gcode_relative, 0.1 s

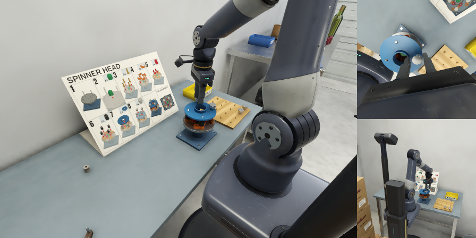R 375 -107 961, 0 0 -100, 81 -59 0, 35. Base. Camera 43 424 1314, 51 -62 -60, -76 -65 3

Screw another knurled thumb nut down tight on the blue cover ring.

G91 G1 X0.2 Y0.6 Z-0.1 A0.0 B0.0 C12.8 S35.3
